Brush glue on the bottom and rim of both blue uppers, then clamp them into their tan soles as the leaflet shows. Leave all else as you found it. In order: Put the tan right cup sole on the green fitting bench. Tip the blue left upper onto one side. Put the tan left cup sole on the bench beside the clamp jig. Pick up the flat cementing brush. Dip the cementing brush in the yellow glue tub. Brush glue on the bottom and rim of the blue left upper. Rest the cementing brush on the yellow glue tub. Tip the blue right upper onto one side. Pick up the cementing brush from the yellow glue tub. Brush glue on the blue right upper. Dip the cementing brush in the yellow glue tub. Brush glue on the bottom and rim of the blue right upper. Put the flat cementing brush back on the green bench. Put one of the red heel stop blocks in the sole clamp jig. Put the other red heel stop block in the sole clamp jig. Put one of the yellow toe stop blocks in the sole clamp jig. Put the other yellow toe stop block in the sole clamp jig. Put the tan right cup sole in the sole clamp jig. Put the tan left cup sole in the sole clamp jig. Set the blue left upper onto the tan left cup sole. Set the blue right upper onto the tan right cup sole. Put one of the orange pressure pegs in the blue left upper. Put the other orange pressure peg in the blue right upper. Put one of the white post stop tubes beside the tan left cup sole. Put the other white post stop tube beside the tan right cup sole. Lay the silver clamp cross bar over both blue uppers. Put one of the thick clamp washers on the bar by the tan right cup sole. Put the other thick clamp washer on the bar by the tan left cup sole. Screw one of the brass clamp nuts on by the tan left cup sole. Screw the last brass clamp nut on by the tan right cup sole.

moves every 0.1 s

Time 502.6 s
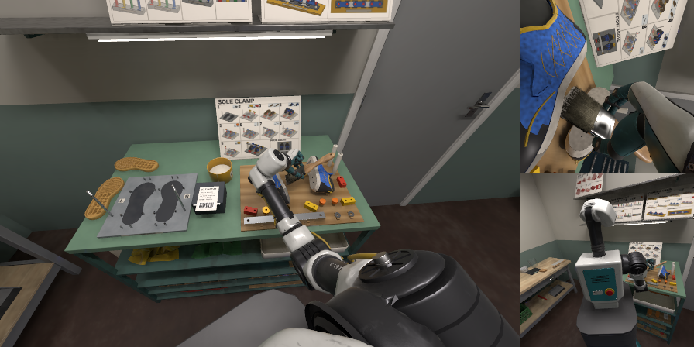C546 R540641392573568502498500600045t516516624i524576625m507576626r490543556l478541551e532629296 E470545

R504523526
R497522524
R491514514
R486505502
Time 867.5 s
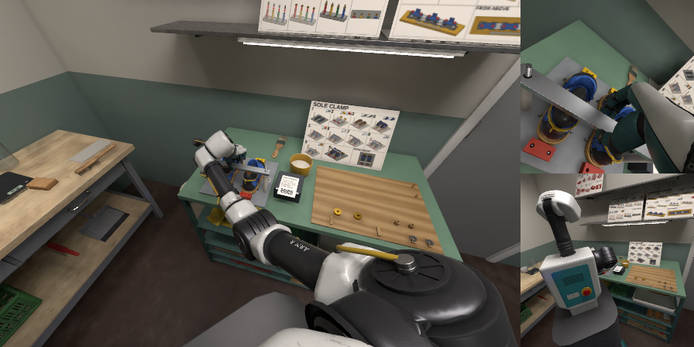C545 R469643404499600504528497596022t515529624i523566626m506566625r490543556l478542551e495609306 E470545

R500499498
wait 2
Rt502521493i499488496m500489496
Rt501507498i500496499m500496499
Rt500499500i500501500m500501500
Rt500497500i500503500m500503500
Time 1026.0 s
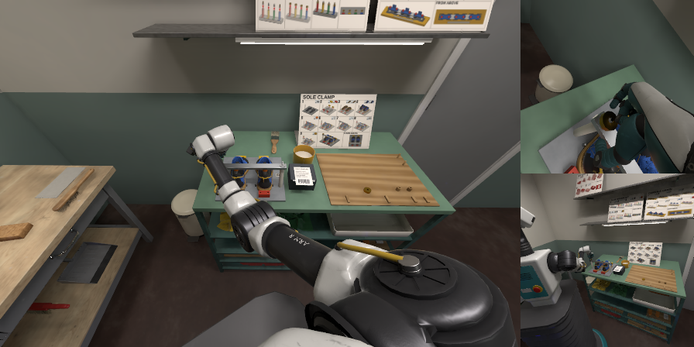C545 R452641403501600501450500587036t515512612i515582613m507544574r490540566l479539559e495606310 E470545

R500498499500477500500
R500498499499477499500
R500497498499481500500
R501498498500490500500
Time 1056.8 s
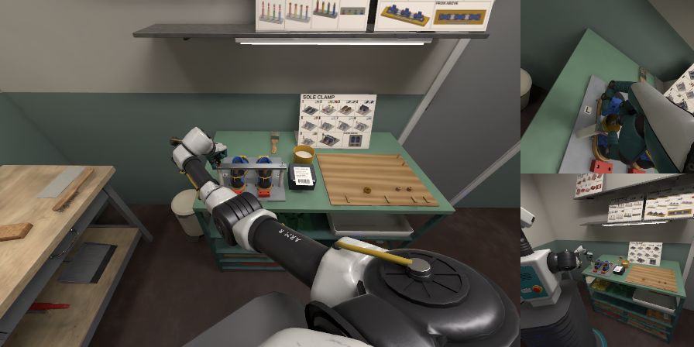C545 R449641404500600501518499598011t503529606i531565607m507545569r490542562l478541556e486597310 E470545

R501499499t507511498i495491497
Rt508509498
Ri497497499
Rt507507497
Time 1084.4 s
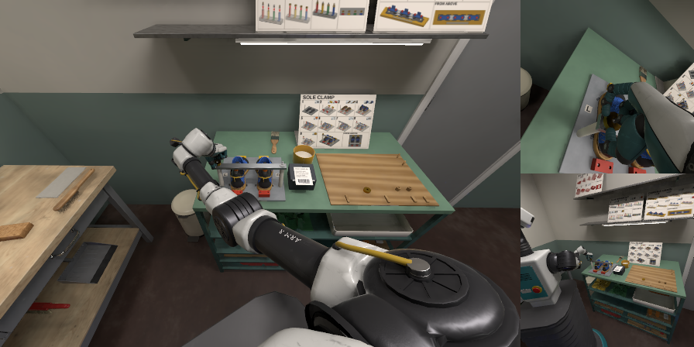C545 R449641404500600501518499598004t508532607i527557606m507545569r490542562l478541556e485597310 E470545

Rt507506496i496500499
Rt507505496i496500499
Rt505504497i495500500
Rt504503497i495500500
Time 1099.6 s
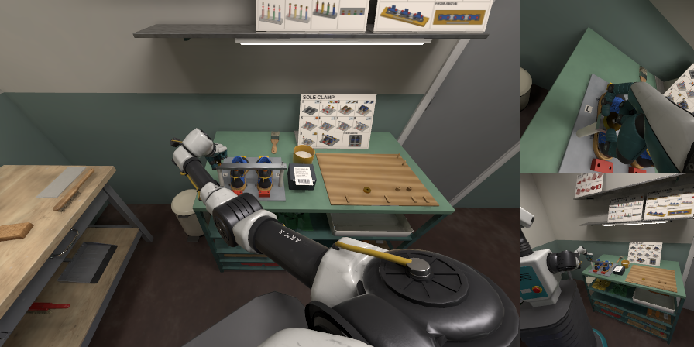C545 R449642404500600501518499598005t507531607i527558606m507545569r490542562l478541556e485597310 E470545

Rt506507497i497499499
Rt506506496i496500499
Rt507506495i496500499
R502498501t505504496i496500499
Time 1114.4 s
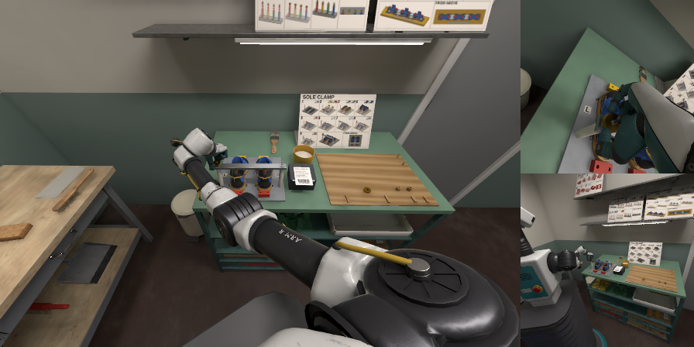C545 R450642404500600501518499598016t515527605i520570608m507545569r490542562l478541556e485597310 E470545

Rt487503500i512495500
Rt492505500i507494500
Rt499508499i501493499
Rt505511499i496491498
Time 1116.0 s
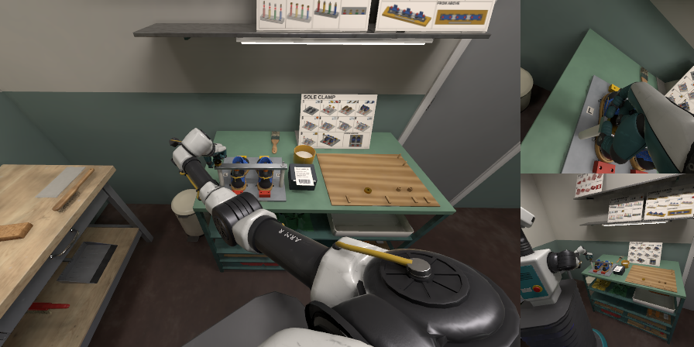C545 R449642404500600501518499598002t519535604i519560606m507545569r490542562l478541556e486597309 E470545

Rt498491502i500511502
Rt494496501i504505501
Rt489500500i510499500
Rt487502500i512495500
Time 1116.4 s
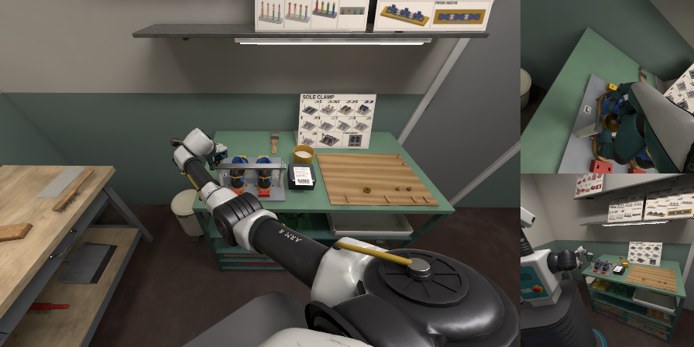C545 R450642404500600501518499598016t512527606i523570608m507545569r490542562l478541556e485597310 E470545

Rt490504500i509494500
Rt496506500i503494500
Rt503510499i497492498
Rt506512497i494491497
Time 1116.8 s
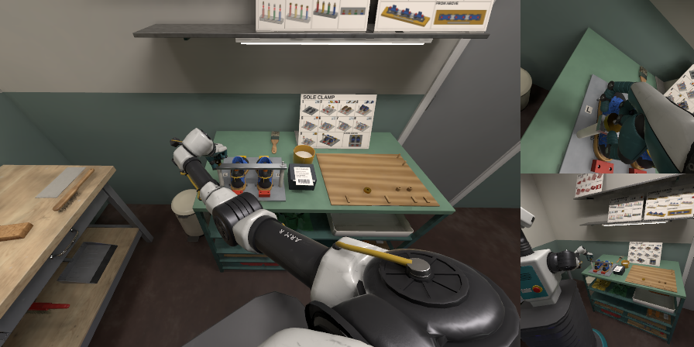C545 R449642404500600501518499598009t504529607i530562608m507545569r490542562l478541556e486597310 E470545

Rt507510498
Ri497497499
Rt506507497i498499499
Rt506506496i497499499
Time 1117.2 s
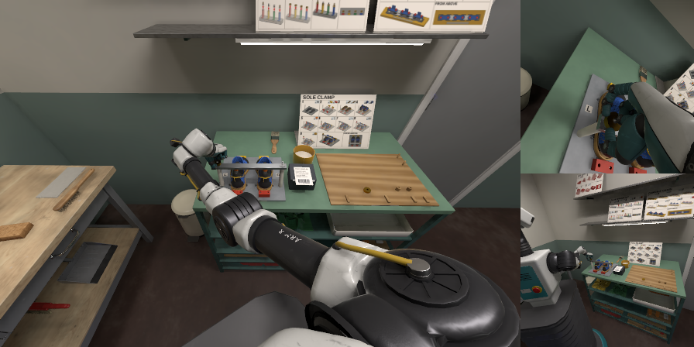C545 R449642404500600501518499598005t508532608i526558606m507545569r490542562l478541556e485597310 E470545

Rt506506496i496500499
Rt506505496i496500499
Rt505504497i496500500
Ri496500500
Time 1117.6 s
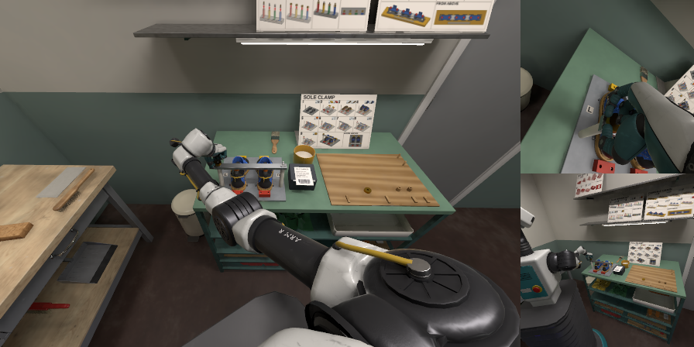C545 R449642404500600501518499598003t516534606i521559606m507545569r490542562l478541556e486597310 E470545

Rt503503498
Rt499493501i497508502
Rt499491502i498511502
Rt499491502i499511502
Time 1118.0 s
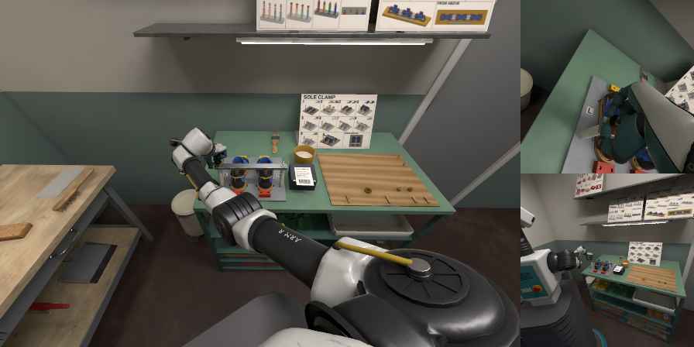C545 R449642404500600501518499598009t518531605i518564607m507545569r490542562l478541556e486597309 E470545

Rt497495501i503506501
Rt492499500i508501500
Rt487502500i512497500
Rt488503500i511495500
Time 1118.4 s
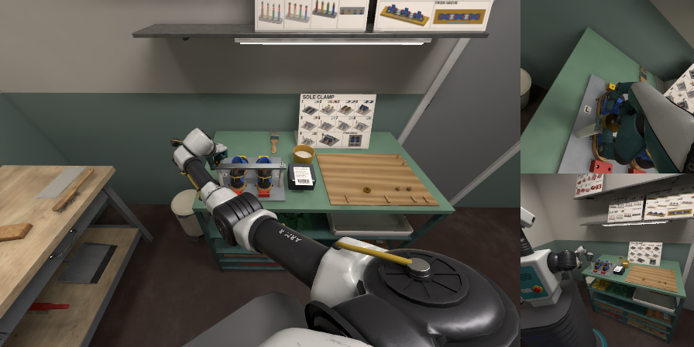C545 R449642404500600501518499598015t510527606i526569608m507545569r490542562l478541556e485597310 E470545

Rt493505500i505494500
Rt500508499i499492499
Rt505511497i495491497
R501499499t508510497i495492497
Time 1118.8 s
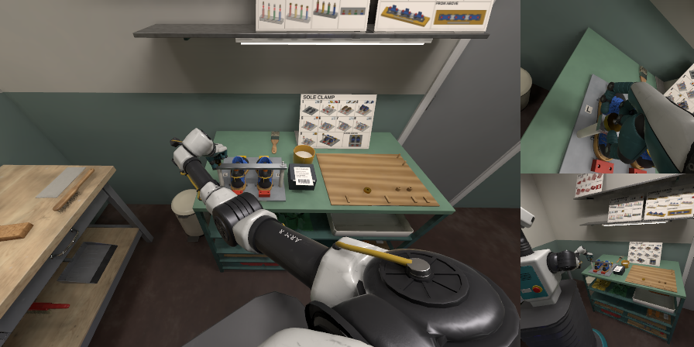C545 R450642404500600501518499598007t504530607i529560607m507545569r490542562l478541556e486597310 E470545

hold
Ri498499500
Rt505507497i497499499
Rt506506496i496500499
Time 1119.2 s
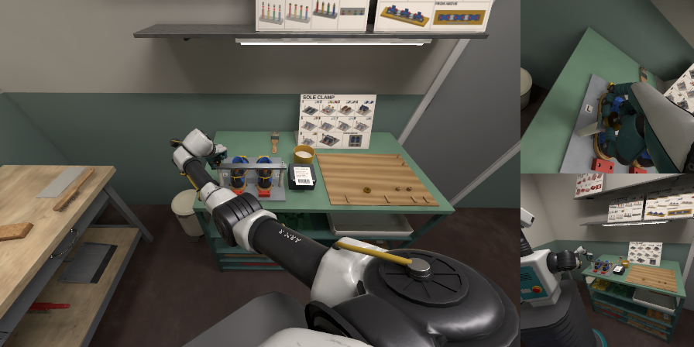C545 R449642404500600501518499598004t509532607i526558607m507545569r490542562l478541556e485597310 E470545

Rt507505496i496499499
Rt505504496i496500499
Rt504503497i496500500
Rt504503498
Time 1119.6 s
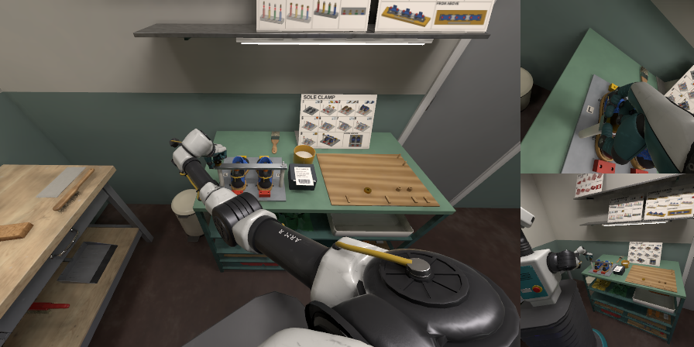C545 R449642404500600501518499598001t517535604i521559606m507545569r490542562l478541556e486597309 E470545

Rt500494501i497507502
Rt500492502i498509502
Rt499491502i498511502
Rt498495501i501507501
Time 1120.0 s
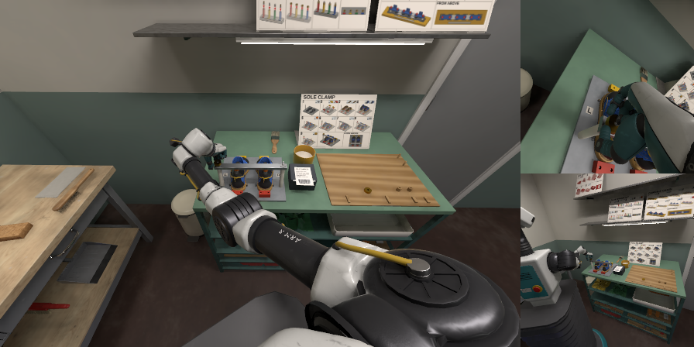C545 R449642404500600501518499598012t518529605i518567608m507545569r490542562l478541556e486597309 E470545

Rt493498500i505503500
Rt488501500i510498500
Rt487503500i512495500
Rt491504500i508494500
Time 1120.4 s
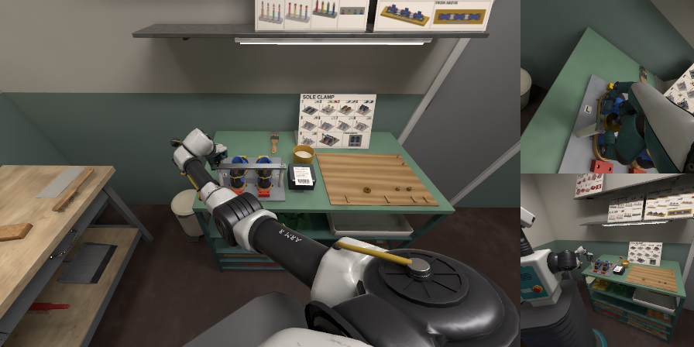C545 R449642404500600501518499598014t507527606i528568608m507545569r490542562l478541556e485597309 E470545

Rt498507499i502493499
Rt504510498i496492498
Rt507512497i495491497
Rt507509498i496494498
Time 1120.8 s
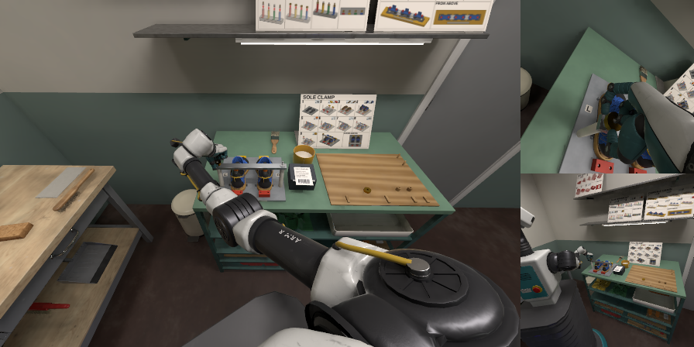C545 R450642404500600501518499598005t505531606i528558606m507545569r490542562l478541556e486598310 E470545

Rt506508498i497498499
Rt506506497
Rt506506497i497499499
Rt506505496i496500499
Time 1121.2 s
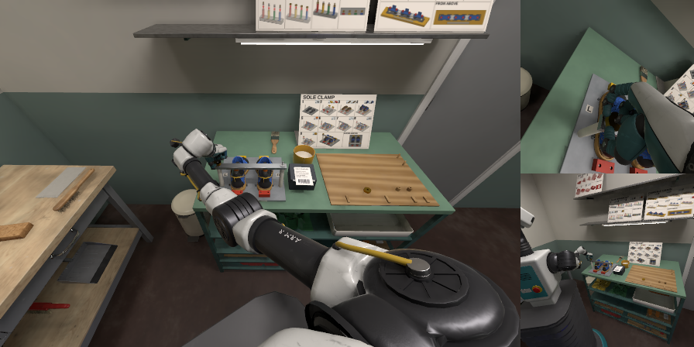C545 R449642404500600501518499598003t511533607i525558606m507545569r490542562l478541556e486597310 E470545

Rt505504497i496500500
Rt505503497i496500500
Rt504503498i496500500
Rt503503498
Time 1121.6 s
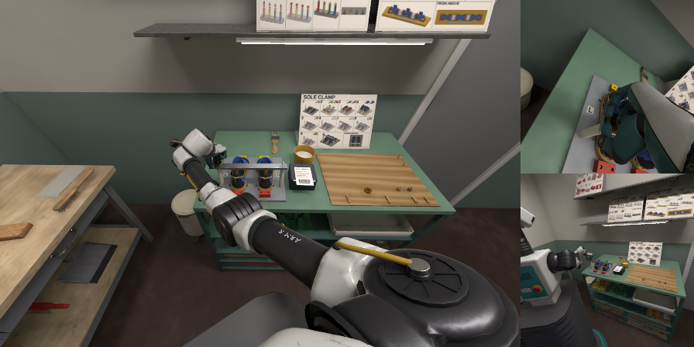C545 R449642403500600501518499598001t518536604i520559606m507545569r490542562l478541556e486597309 E470545

Rt499493502i497508502
Rt499490502i498511502
Ri500511502
Rt496496500i504506501
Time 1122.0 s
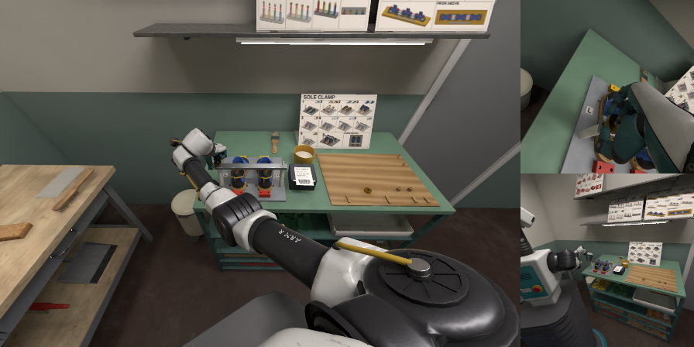C545 R450642404501600501518499598014t517528606i518568608m507545569r490542562l478541556e486597309 E470545

Rt491499500i509500500
Rt487502500i512496500
Rt488503500i510495500
Rt494506499i504494499
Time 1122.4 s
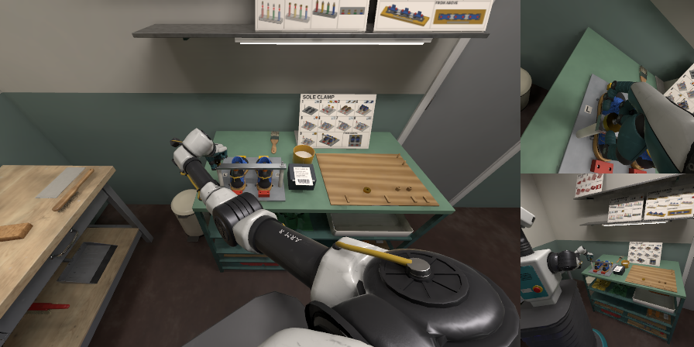C545 R449642404500600501518499598013t505527606i530567609m507545569r490542562l478541556e485597309 E470545

Rt502509499i498492498
Rt506511498i494491497
Rt508510498i495493498
Rt507508498
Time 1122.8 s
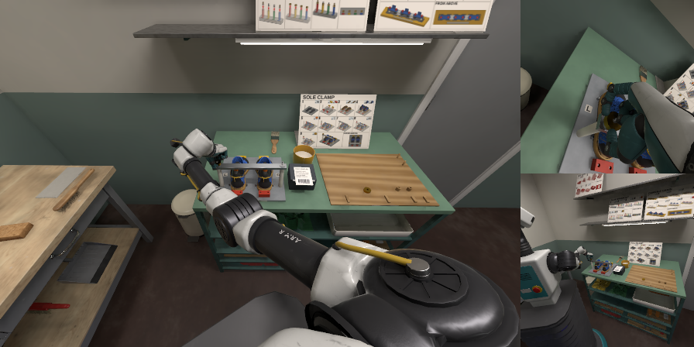C545 R449642404500600501518499598005t506531607i527558606m507545569r490542562l478541556e485598310 E470545

Rt507507497i498498499
Rt506507497i497499499
Rt506506496i496500499
Rt505504497i496500500
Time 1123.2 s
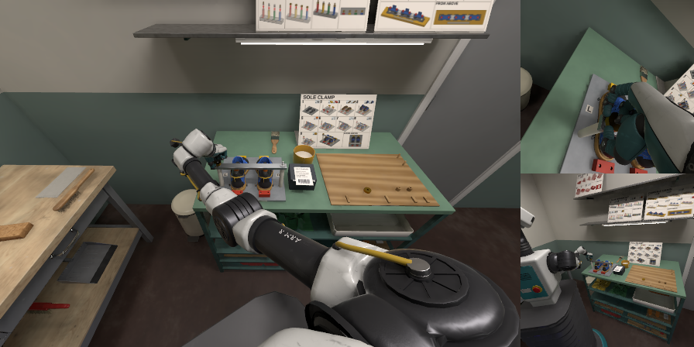C545 R449642404500600501518499598003t513533606i524558606m507545569r490542562l478541556e486597310 E470545

Rt505504497i496500500
Rt504503497i496500500
Rt504503498
Rt500494501i497507502
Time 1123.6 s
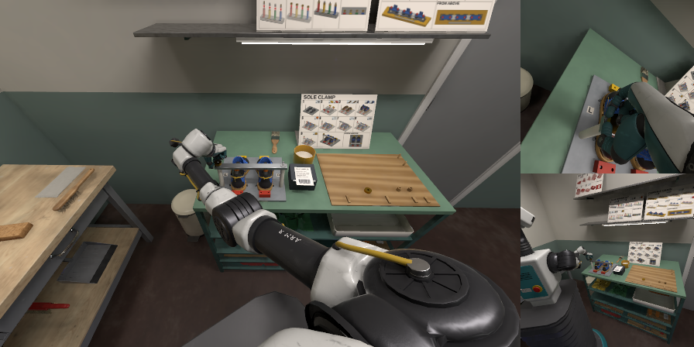C545 R449642403500600501518499598001t518536604i519559607m507545569r490542562l478541556e486597309 E470545

Rt499491502i498510502
Rt499491502i498511502
Rt497495501i501507501
Rt493499500i507502500
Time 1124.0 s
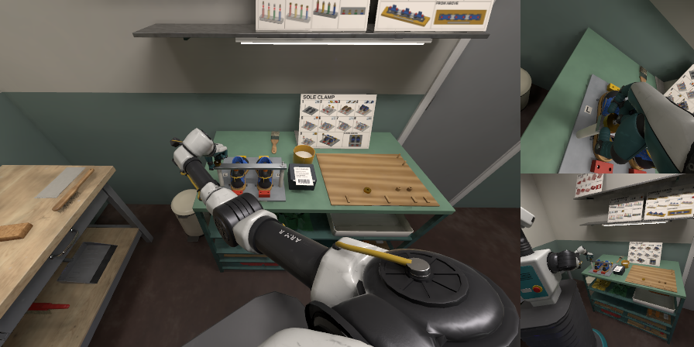C545 R450642404501600501518499598015t517527606i518570609m507545569r490542562l478541556e486597309 E470545

Rt488501500i512497500
Rt487503500i512495500
Rt492504500i507494500
Rt499508499i500493499
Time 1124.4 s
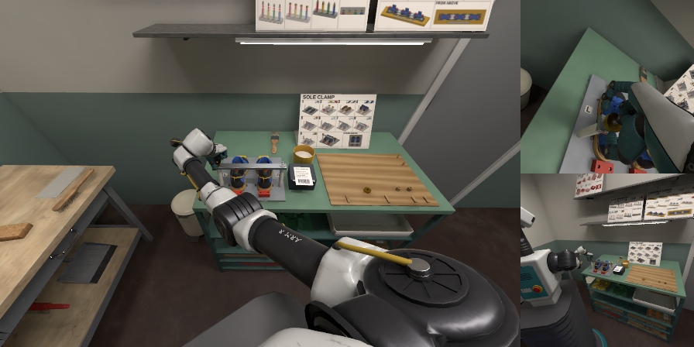C545 R449642404500600501518499598012t503528606i531566609m507545569r490542562l478541556e486597309 E470545

Rt505511498i495491497
Rt507512497i494491497
Rt507509498i496495498
Rt507507497
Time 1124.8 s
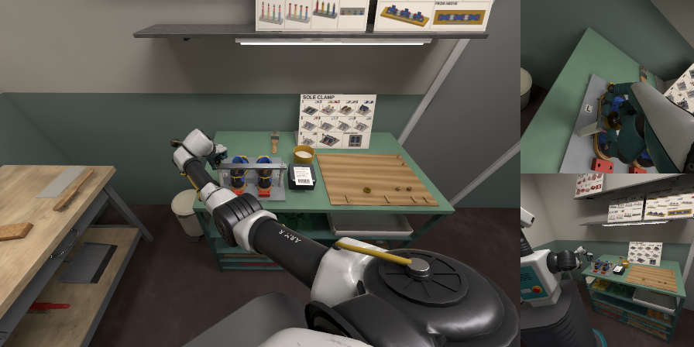C545 R449642404500600501518499598005t506532607i527558607m507545569r490542562l478541556e485597310 E470545

Ri497499499
Rt506506497i497499499
Rt505505497i496500499
Rt505504497i496500499
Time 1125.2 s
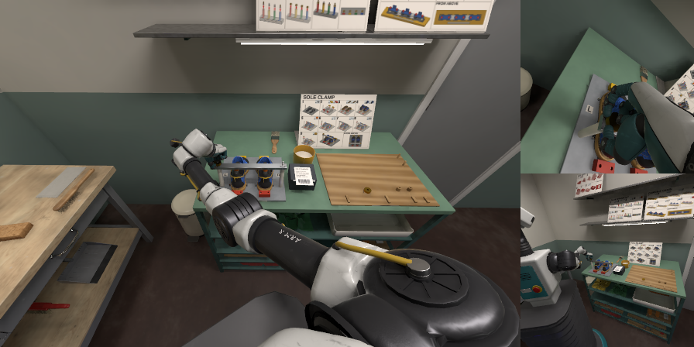C545 R449642404500600501518499598003t513534606i523558606m507545569r490542562l478541556e486597309 E470545

Rt505504497i496500499
Ri496500500
Rt503502498
Rt500492501i498509502
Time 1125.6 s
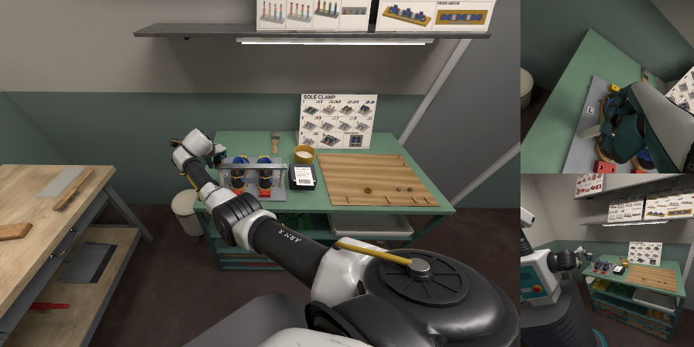C545 R449642403500600501517499598000t518537604i519559606m507545569r490542562l478541556e486597309 E470545

Rt500490502i499511502
Rt498491502i500511502
Rt494496501i504505501
Rt489500500i510499500
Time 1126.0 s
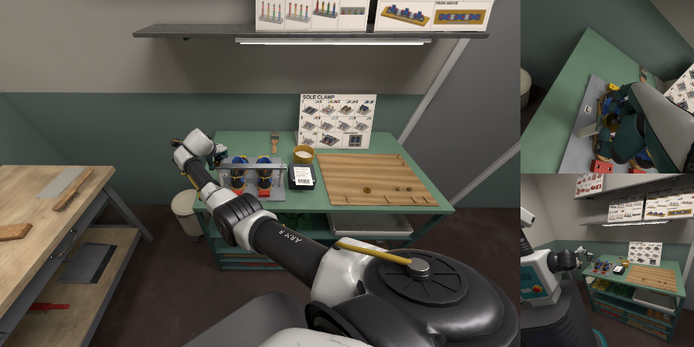C545 R450642404500600501518499598016t516527606i519570608m507545569r490542562l478541556e486598309 E470545

Rt486502500i512496500
Rt490504500i509494500
Rt496506499i503494499
Rt503509499i497492498
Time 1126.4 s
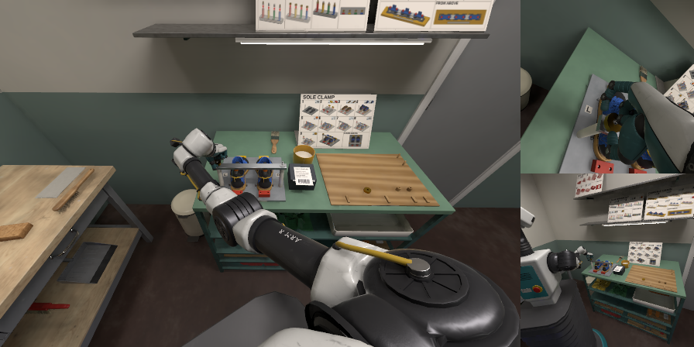C545 R449642404500600501518499598011t503529606i531564608m507545569r490542562l478541556e486597309 E470545

Rt506512498i494491497
Rt507509498
Rt507508498
Rt507507497i498498499
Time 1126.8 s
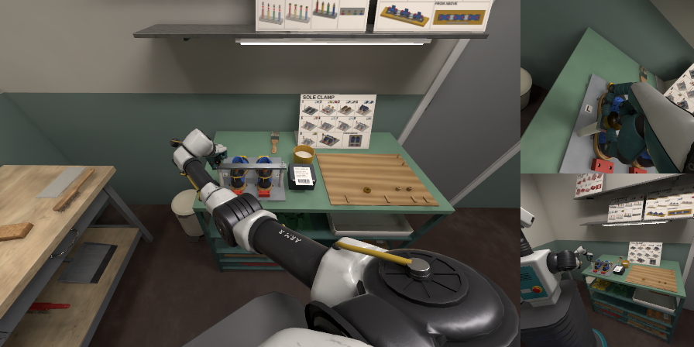C545 R449642404500600501518499598005t508532607i526558607m507545569r490542562l478541556e485597310 E470545

Rt506506497i497499499
Rt506506496i496500499
Rt505504497i496500500
Rt505504497i496500500
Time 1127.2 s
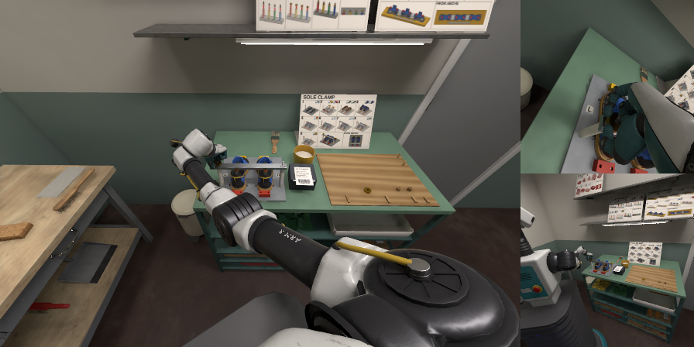C545 R449642404500600501518499598003t514534606i523558606m507545569r490542562l478541556e486597309 E470545

Rt504503497i496500500
Rt504503498
Rt500493502i497508502
Rt499491502i498511502
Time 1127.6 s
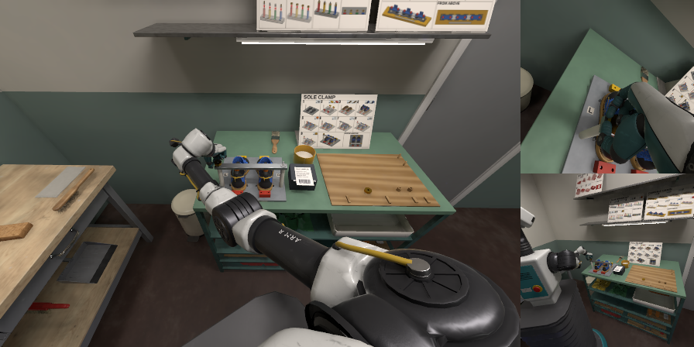C545 R449642403500600501517499598002t519535604i519560607m507545569r490542562l478541556e486597309 E470545

Rt499491502i499511502
Rt496495500i503506501
Rt491499500i508501500
Rt487502500i512497500
